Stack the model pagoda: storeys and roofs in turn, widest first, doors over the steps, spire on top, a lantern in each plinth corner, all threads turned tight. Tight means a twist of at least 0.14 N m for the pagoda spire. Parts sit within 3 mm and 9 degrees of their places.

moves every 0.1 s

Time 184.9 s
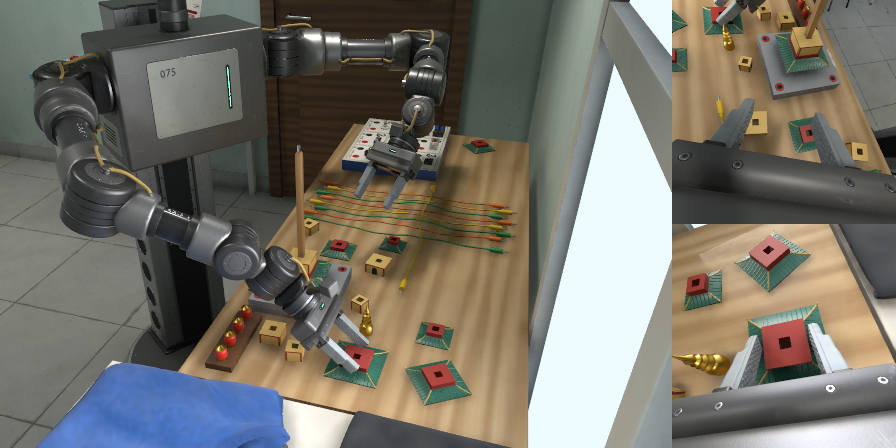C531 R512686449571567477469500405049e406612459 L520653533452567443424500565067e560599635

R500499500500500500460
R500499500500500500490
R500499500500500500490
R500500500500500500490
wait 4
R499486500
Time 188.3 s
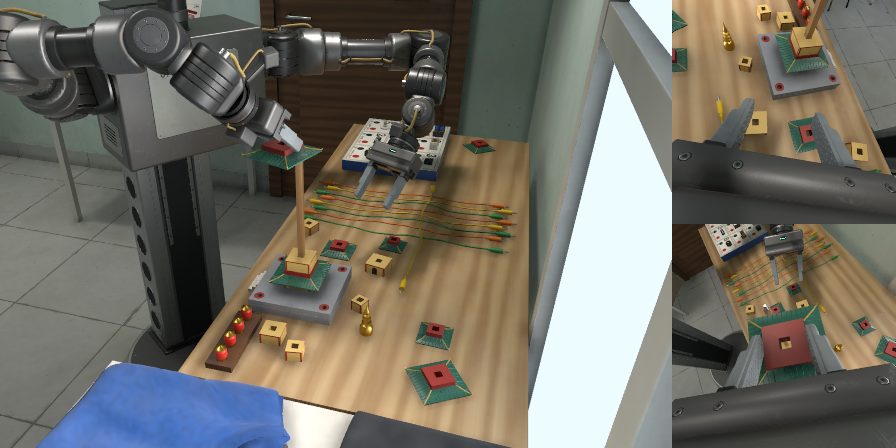C531 R479597485540567562584500446049e383555460 L520653533452567443424500565067e560599635

R507496538500481500500
R510501538500482500500
R510504533501486500500
R509505525501490500500
R506504513
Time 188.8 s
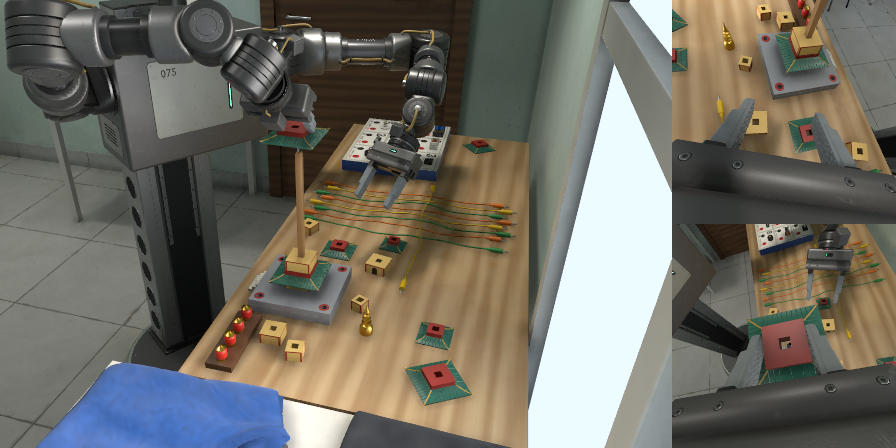C531 R483597502521567571596500471049e397552466 L520653533452567443424500565067e560599635

L499499500
hold
R499499500
hold
hold
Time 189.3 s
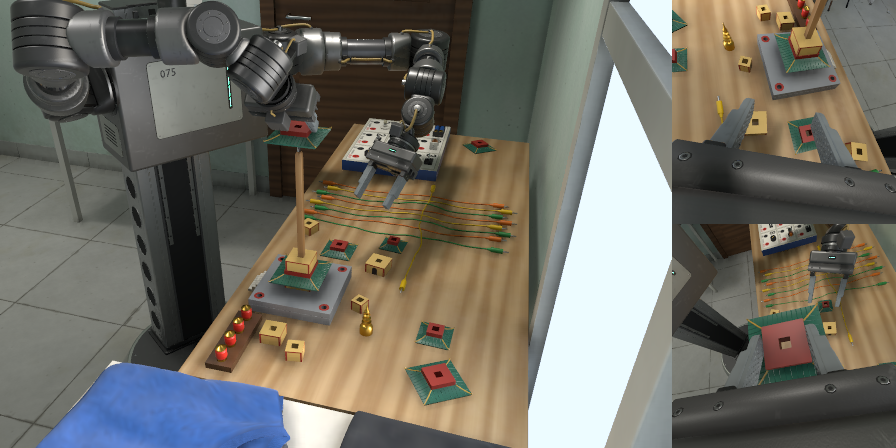C531 R484598503521567571596500472049e398552466 L520653533452567443424500565067e560598635

R500507500500499500500
R500514499
R500519499
R500519499
R499521500
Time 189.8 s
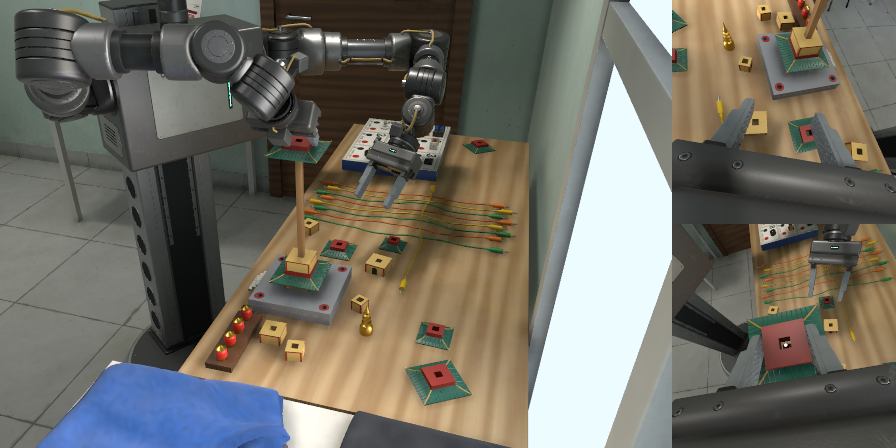C531 R484605503520567572596500473049e399556465 L520653533452567443424500565067e560598635

R499525501
R500535500
R500544500
R500552500
R500554500
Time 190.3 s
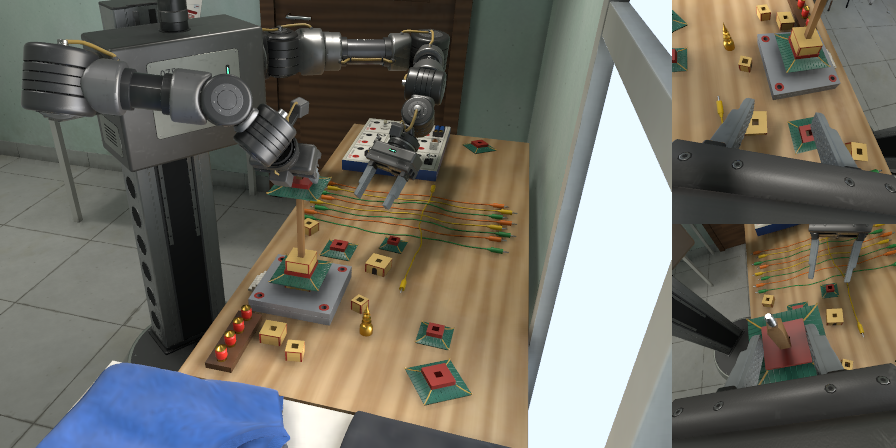C531 R484626503520567572596500473049e401565461 L520653533452567443424500565067e560598635

R499555500
R499555500
R500554500
R500552500
R500544500
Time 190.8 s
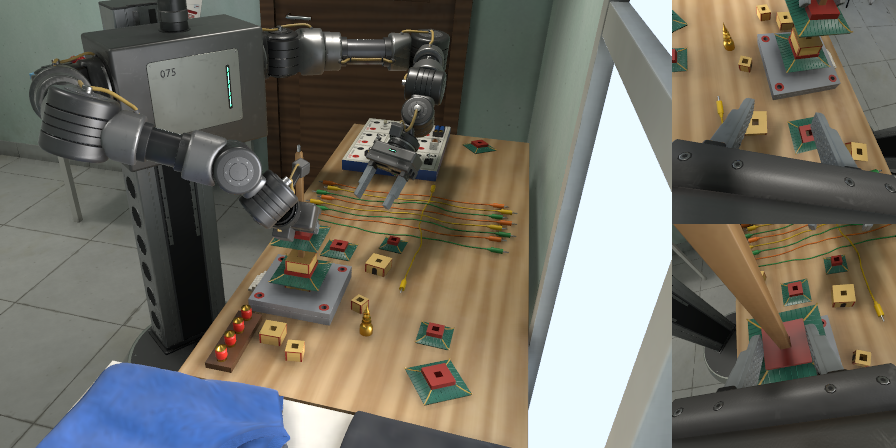C531 R484653503520567572596500473049e405581459 L520653533452567443424500565067e560598635

R499534500
R500522500
R500515500
R500507500
hold
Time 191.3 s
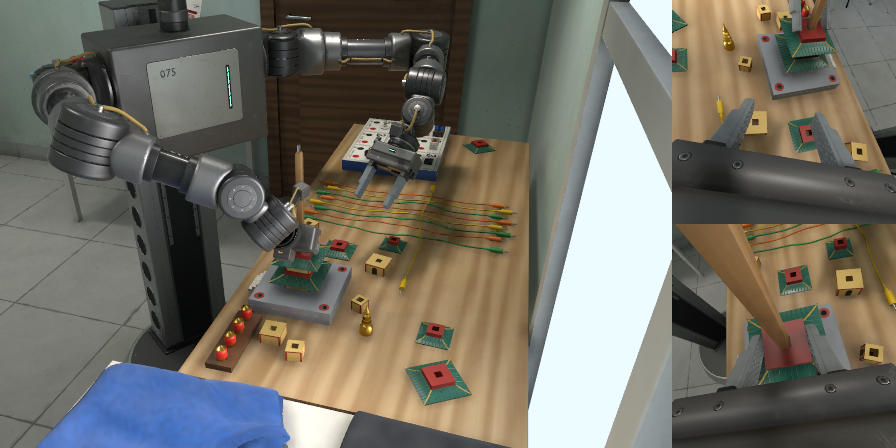C531 R484662503520567572596500473049e407588459 L520653533452567443424500565067e560598635

hold
R499501500500500500517
hold
hold
hold
R500499500
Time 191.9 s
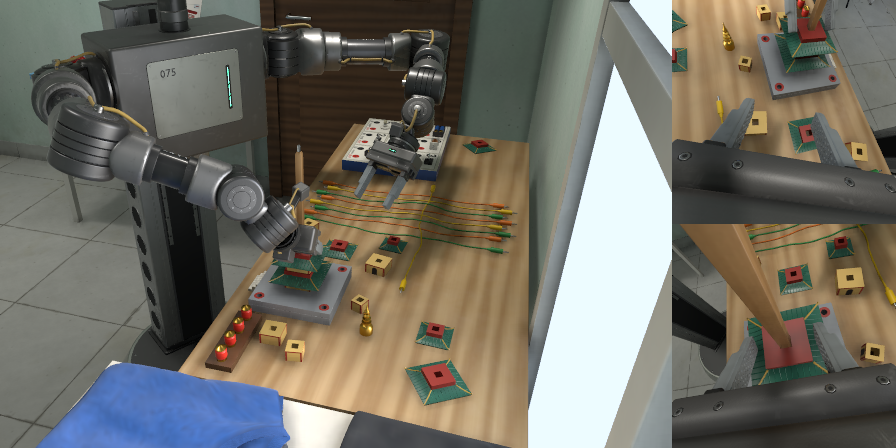C531 R484663503520567572596500473066e407588459 L520653533452567443424500565067e560599635

hold
R499494496 L502507497500498500495
R497486487 L504521490500494500500
R491478476500502500500 L506535484500490500500
R485474469500505500500 L508545480501487500500
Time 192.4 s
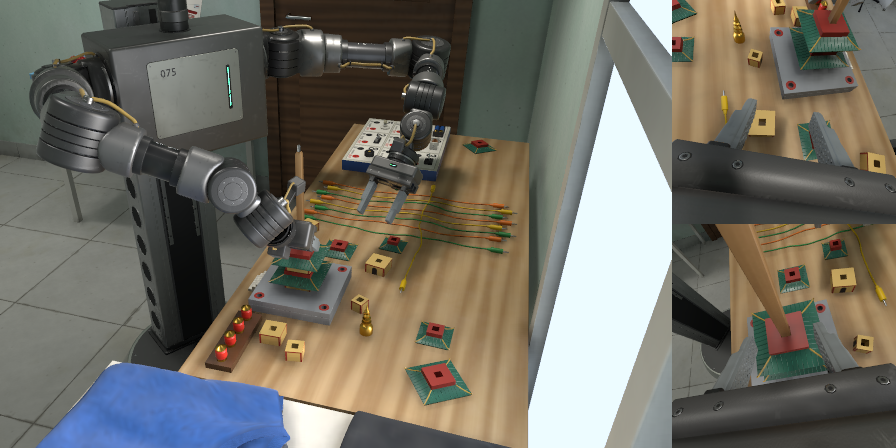C531 R481656497521567571596500471066e404584458 L522663529458567439418500557062e560602633

R478479470500510500500 L508543481500487500500
R473488474500515500500 L507535484500489500500
R470497479500518500500e445499483 L505522490500492500500
R470499482500519500500
R470499482500519500500
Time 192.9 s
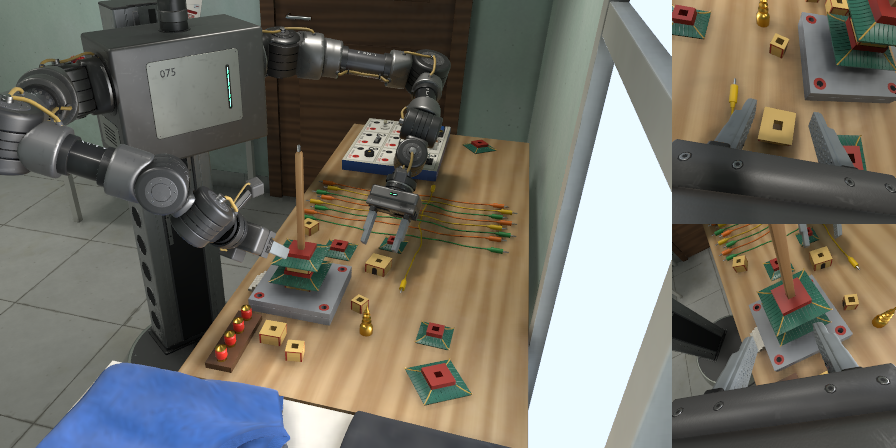C531 R468652485540567563584500446066e380581451 L524675523466567434411499545062e559611628

R470500482500519500500
R470501481500519500500 L500500500
R470501482500518500500
R471501481500518500500
R472500482500517500500
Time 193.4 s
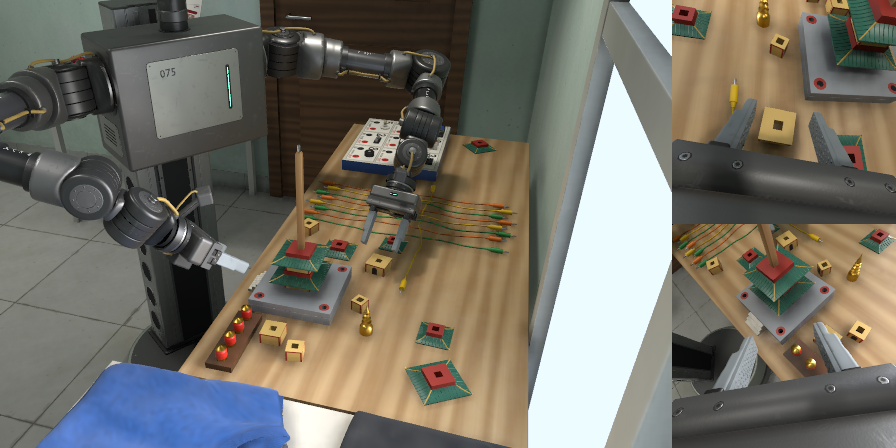C531 R453652475558567546562500422066e353585449 L524675523466567434411500545062e559611628

R475500485500515500500
R481500489500512500500
R489500493500507500500
R496500496500503500500 L500500500
hold
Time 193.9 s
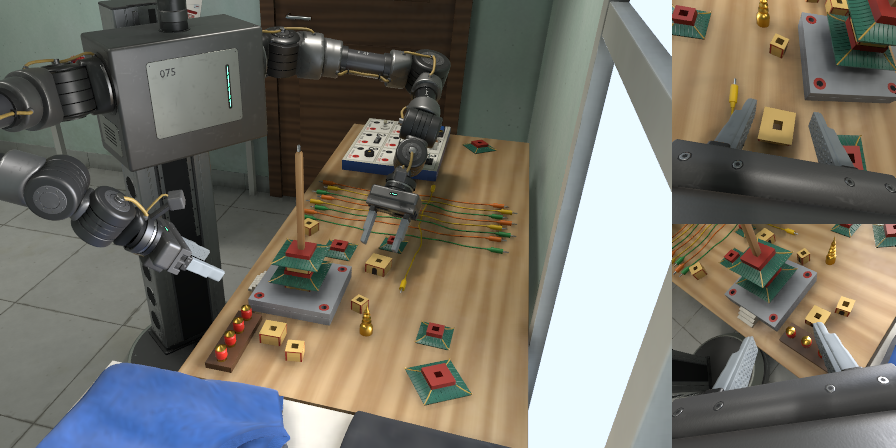C531 R446652471565567537550499413066e340586451 L524675523466567434411500545062e559611628

hold
hold
L500512499
L500524499
L500530500
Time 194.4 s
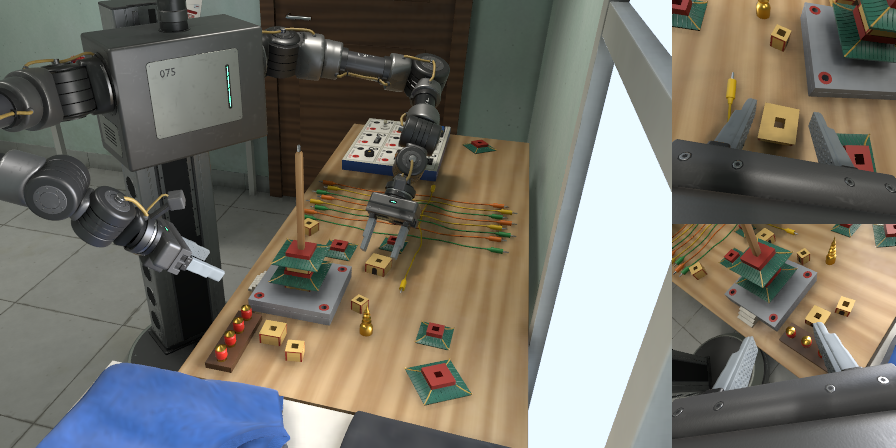C531 R446652471565567537550499413066e340587451 L524681523466567434411500545062e559613627

L501524500
L500515500
hold
hold
L500500501500500499460
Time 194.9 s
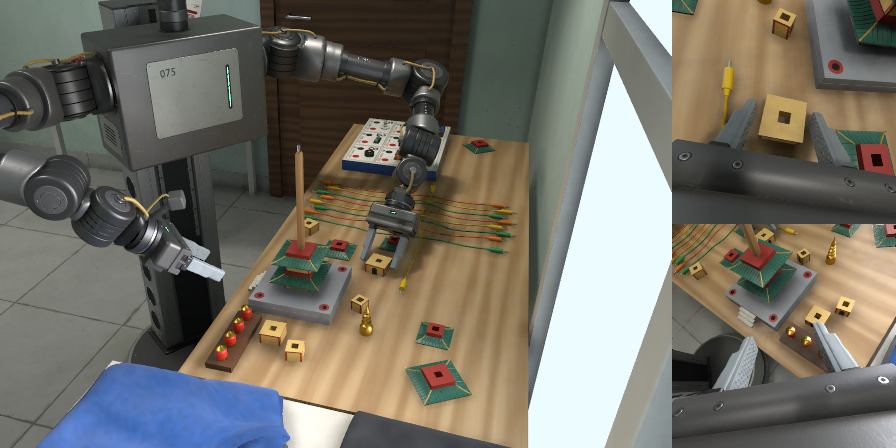C531 R446652471565567537550499413066e340586451 L524687522466567434411500545062e558617626

L500500501500500499460
L500500500500500500460
L500499500500500500460
L500500500500500500490
L500500500500500500490
L500500500500500500490
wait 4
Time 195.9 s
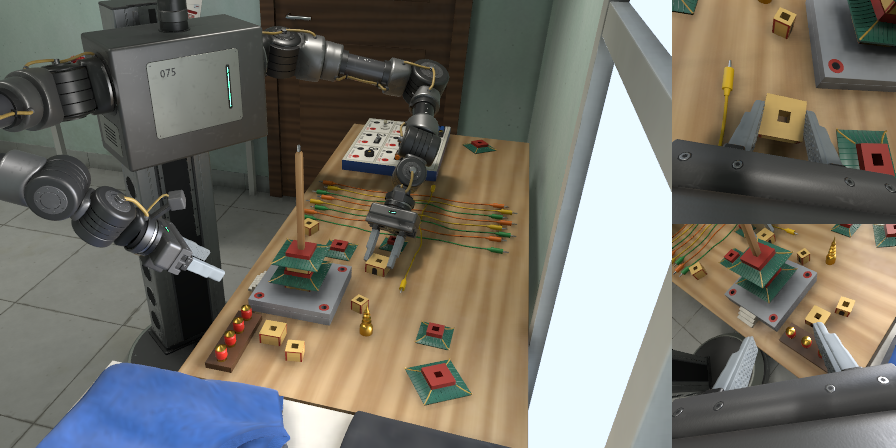C531 R446652471565567537550500413066e340586451 L524687523467567434411500545045e558617626

L500485500
L499471500e504481503
Re501497500 L498461498500502500500e504478500
L494459495500505500500e503480496
L487456488499510501500e503480488
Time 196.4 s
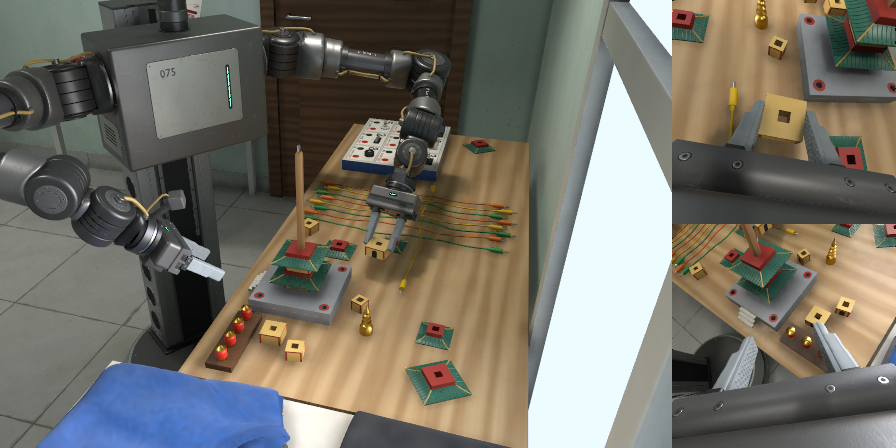C531 R446652471565567537550499413066e340586451 L523673522465567435412500548045e560610626

L479455483499515501500e503478476
L475455479499519501500e502476467
L476454478499521501500
L479454480500521501500
L483453481500521500500
